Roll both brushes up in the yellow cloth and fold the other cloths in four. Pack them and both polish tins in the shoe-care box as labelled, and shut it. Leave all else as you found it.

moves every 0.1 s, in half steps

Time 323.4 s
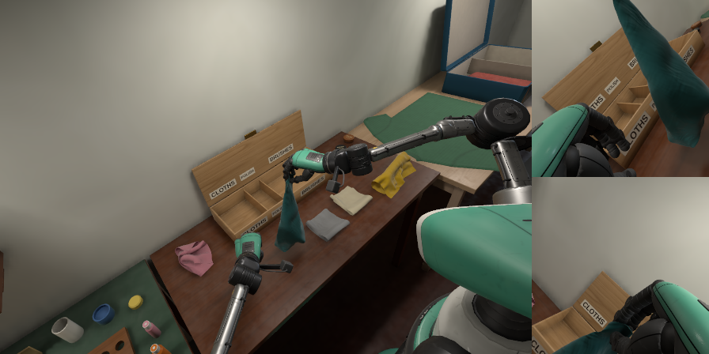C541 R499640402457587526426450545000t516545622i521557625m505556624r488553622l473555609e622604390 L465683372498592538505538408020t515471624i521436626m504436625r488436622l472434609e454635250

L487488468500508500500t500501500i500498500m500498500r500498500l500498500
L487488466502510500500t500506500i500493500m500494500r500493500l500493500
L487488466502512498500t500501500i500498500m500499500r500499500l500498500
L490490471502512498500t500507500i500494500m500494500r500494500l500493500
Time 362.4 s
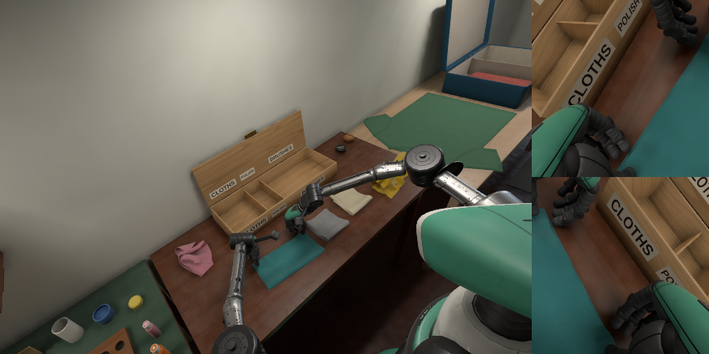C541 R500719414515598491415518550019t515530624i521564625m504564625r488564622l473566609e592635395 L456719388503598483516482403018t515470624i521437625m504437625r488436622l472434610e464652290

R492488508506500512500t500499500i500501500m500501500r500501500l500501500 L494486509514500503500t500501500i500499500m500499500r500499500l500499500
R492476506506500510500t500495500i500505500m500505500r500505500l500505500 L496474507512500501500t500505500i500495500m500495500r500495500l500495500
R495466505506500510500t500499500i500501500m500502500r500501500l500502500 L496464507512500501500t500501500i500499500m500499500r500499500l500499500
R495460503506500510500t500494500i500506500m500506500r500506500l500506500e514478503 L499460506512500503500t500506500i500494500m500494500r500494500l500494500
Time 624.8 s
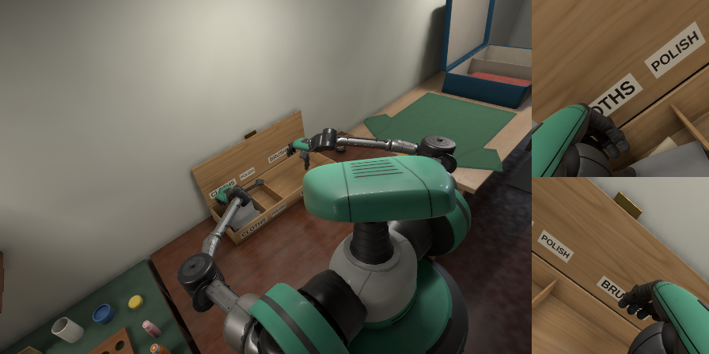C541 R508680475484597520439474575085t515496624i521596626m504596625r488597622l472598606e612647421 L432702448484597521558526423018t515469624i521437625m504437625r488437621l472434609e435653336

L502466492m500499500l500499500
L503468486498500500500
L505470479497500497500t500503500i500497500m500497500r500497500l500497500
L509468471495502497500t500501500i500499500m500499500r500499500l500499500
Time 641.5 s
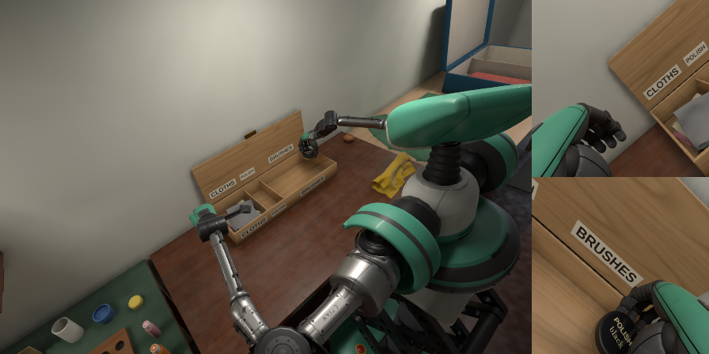C541 R521693500500600500431500572051t515516624i521582625m504582625r488577622l472578609e622656471 L430667391485595527547531417049t515486624i521421625m504421625r487421621l472418609e486633283

R426500440500494500500
R426500440500494500500
R427500440500492500500
R429500441
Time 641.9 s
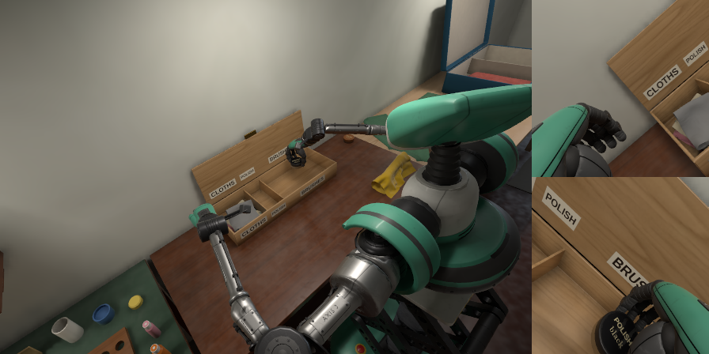C541 R506693488500600500427500569051t515516624i521582625m504582625r488577622l472578609e609657469 L430667391485595527547531417049t515486624i521421625m504421625r487421621l472418609e486634283

R431500443500494500500
R434500446502494500500e439494480
R438500449502494500500e443492479
R441502452500494502500e446494475
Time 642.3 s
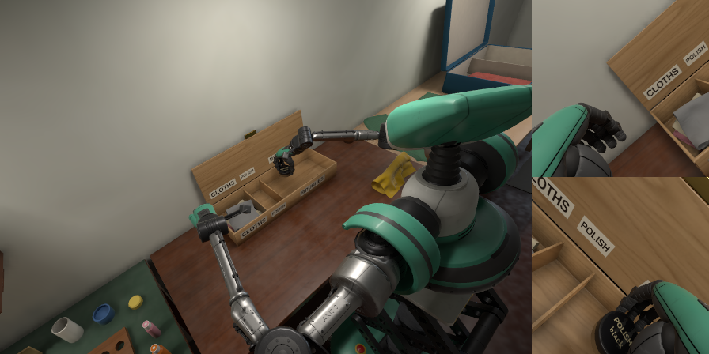C541 R494694478500600500425500566051t515516624i521582625m504582625r488577622l472578609e596656465 L430667391485595527547531417049t515486624i521421625m504421625r487421621l472418609e486634283

R445500455e449494474
R452500460500496500500
R457502465502496500500
R462504471502496500500
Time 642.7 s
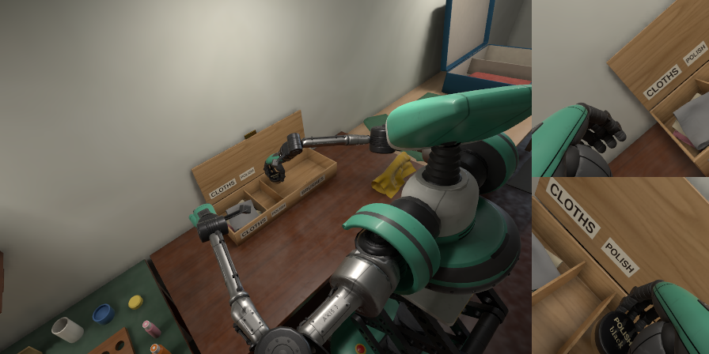C541 R482694468500600500422500563051t515516624i521582625m504582625r488577622l472578609e586655459 L430667391485595527547531417049t515486624i521421625m504421625r487421621l472418609e486634283

R465506472500496502500
R467508474500496502500
R467512476500496500500
R468516476500496500500
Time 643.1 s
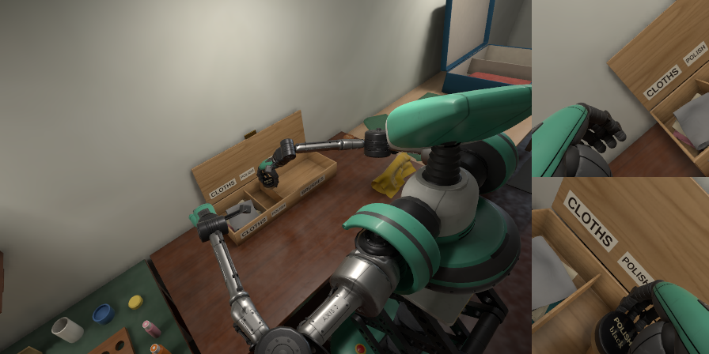C541 R475696463500600500421500561051t515516624i521582625m504582625r488577622l472578609e579655454 L430667391485595527547531417049t515486624i521421625m504421625r487421621l472418609e486634283

R470516479500496500500
R473516482
R477514484500498500500e479490483
R482512488500498500500e484486488
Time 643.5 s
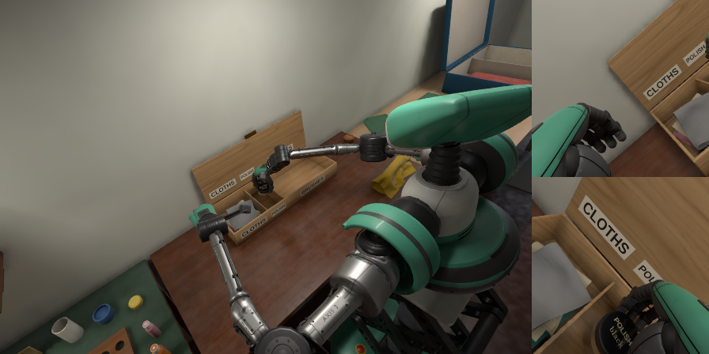C541 R469700459500600500419500559051t515516624i521582625m504582625r488577622l472578609e574655449 L430667391485595527547531417049t515486624i521421625m504421625r487421621l472418609e486634283

R484508490e488486489
Re493492494
hold
hold
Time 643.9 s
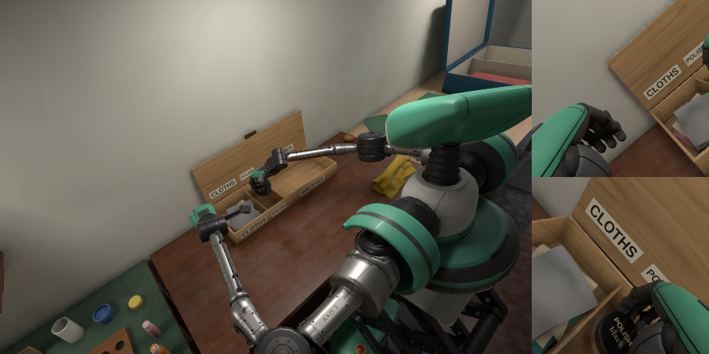C541 R467701457500600500419500559051t515516624i521582625m504582625r488577622l472578609e572653448 L430667391485595527547531417049t515486624i521421625m504421625r487421621l472418609e486634283

hold
hold
hold
R500506500i499488499m501496500
R500512500e500498500
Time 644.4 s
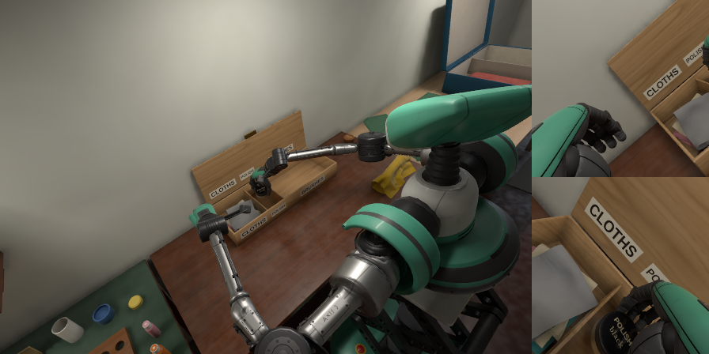C541 R467702458500600500419500559051t515516624i521582625m504582625r488577622l472578609e573653448 L430667391485595527547531417049t515486624i521421625m504421625r487421621l472418609e486634283

R500518500e500496500
R500518500e502496500
R502522500e502498500
R500524500
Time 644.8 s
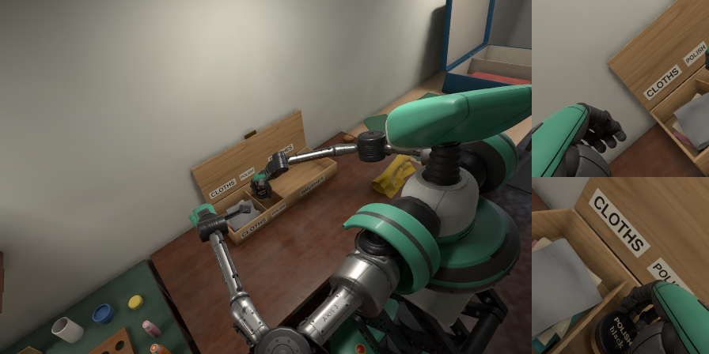C541 R467705458500600500419500559051t515516624i521582625m505582625r488577622l472578609e572652448 L430667391485595527547531417049t515486624i521421625m504421625r487421621l472418609e486634282

R502526500e500500500
R500528498e500502498
R502526502e500504498
R500526500
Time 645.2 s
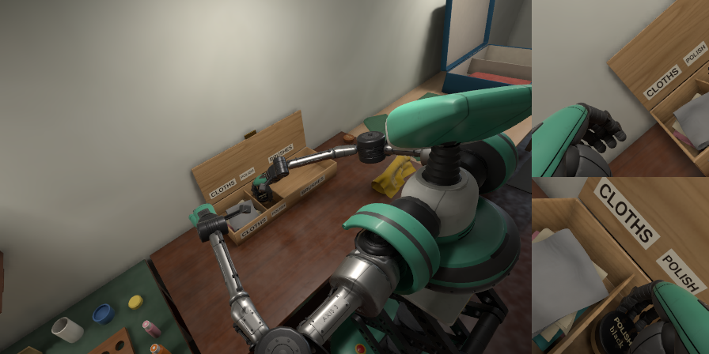C541 R467711458500600500419500559051t515516624i521582625m505582625r488577622l472578609e572653447 L430667391485595527547531417049t515486624i521421625m504421625r487421621l472418609e486634283

R502526500
R502524500
R502524500
R500522500
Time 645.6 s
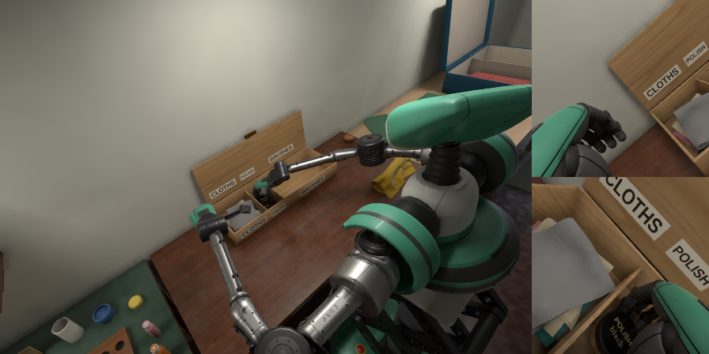C541 R468717458500600500419500559051t515516624i521582625m505582625r488577622l472578609e572655446 L430667391485595527547531417049t515486624i521421625m504421625r487421621l472418609e486634282

R500518500
R500514500
hold
hold
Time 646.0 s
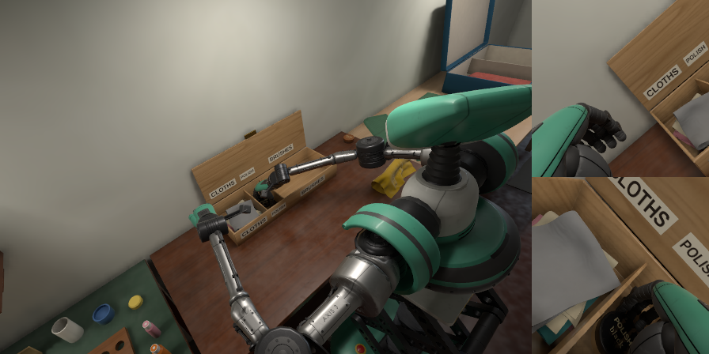C541 R467720458500600500419500559051t515516624i521582625m505582625r488577622l472578609e572657445 L430667391485595527547531417049t515486624i521421625m504421625r487421621l472418609e486634283

hold
R500500500
R500502500t501512498i499491499
Rt500504500i500497500m500499500
Rt500499500i500501500m500501500r500501500l500501500
Rt500499500i500501500m500502500r500502500l500502500
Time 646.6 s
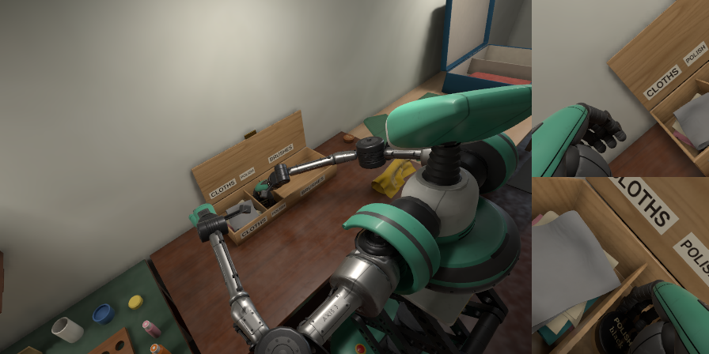C541 R467720458500600500419500559054t515514624i521584625m504583625r488577622l472579609e572657445 L430667391485595527547531417049t515486624i521421625m504421625r487421621l472418609e486634283

Rt500499500i500502500m500502500r500503500l500503500
Rt500498500i500502500m500503500r500503500l500503500
Rt500498500i500503500r500503500
R500500500t500497500i500502500m500501500r500503500l500503500
Rt500495500r500506500l500506500
Rt500495500m500501500r500507500l500506500
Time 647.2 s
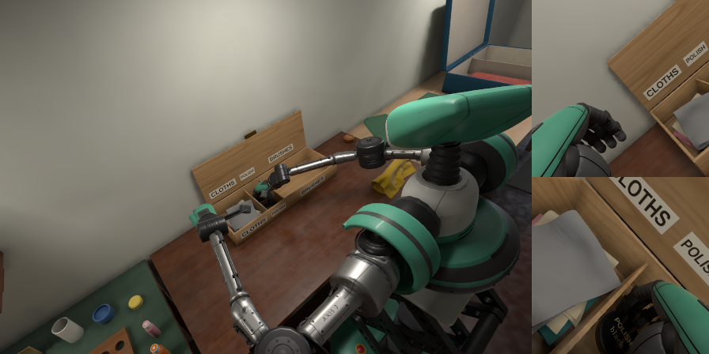C541 R467720458500600500419500559060t515511624i521587625m504586625r488581622l472583609e572657445 L430667391485595527547531417049t515486624i521421625m504421625r487421621l472418609e486634283

hold
Rl501502500
hold
hold
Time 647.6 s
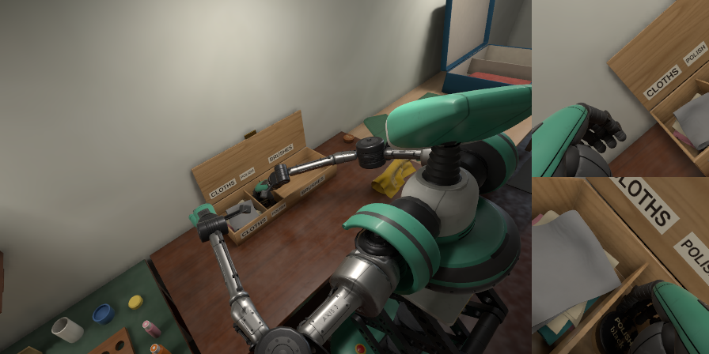C541 R467720458500600500419500559064t514507624i521587625m504586625r488588622l473589609e572657445 L430667391485595527547531417049t515486624i521421625m504421625r487421621l472418609e486634283

R502490500
R502478500
R500468500
R500462498
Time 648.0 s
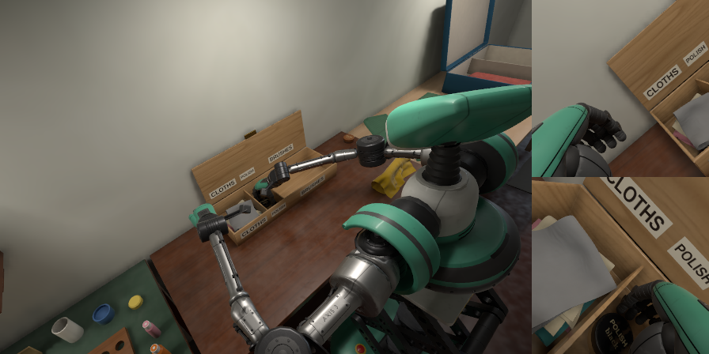C541 R467717458500600500419500559065t514507624i521587625m504586625r488588622l473588609e572656446 L430667391485595527547531417049t515486624i521421625m504421625r487421621l472418609e486634283

R500456498
R500452500
R500454500
R500454500e502474509
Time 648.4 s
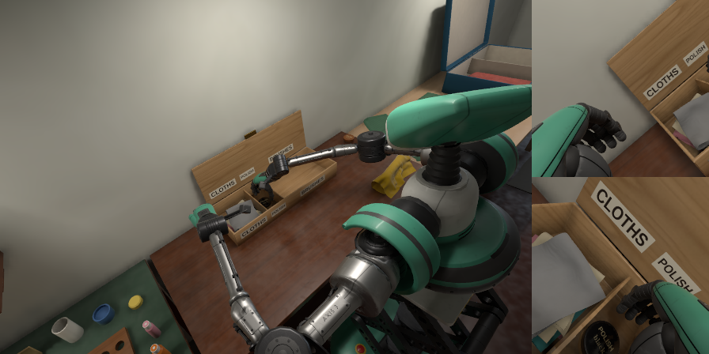C541 R467708458500600500419500559065t514507624i521587625m504586625r488588622l473588609e573652448 L430667391485595527547531417049t515486624i521421625m504421625r487421621l472418609e486634282

R502458498
R502462500t501499500i500501500m500501500l499502499
R509468506
R520468513500502500500m500502500r500501500
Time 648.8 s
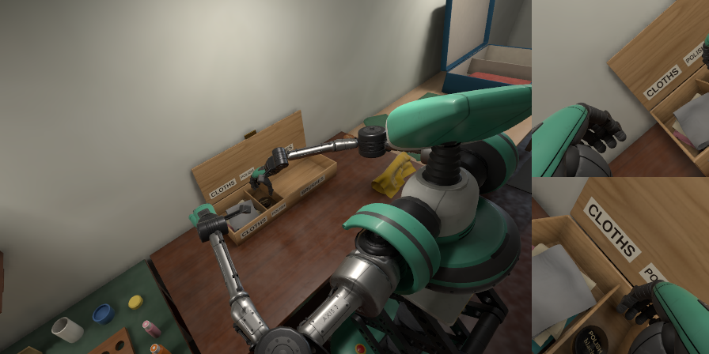C541 R468700458500600500419500559066t515506624i521587625m504587625r488588622l473587610e573648450 L430667391485595527547531417049t515486624i521421625m504421625r487421621l472418609e486634282

R536470523500504500500t500499500
R550472532500506500500t500498500i500501500r500501500l499504499
R562474543500508500500
R567478546500510500500i500502500m500501500r500501500l500504499e561490547
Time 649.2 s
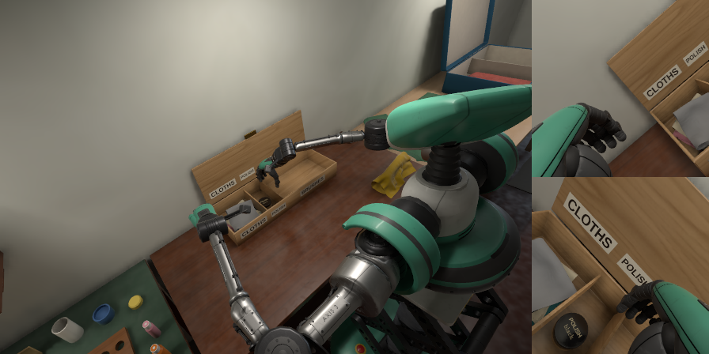C541 R475695463500600500421500561068t515505624i521588625m504588625r488589622l473588610e582647458 L430667391485595527547531417049t515486624i521421625m504421625r487421621l472418609e486634283

R569484549498510500500i500501500l500502499e562490543
R567488548498510500500r500501500l500501499e559492538
R565494550500510500500
R562498551500510498500t500499500i500501500m500501500r500501500l499503499
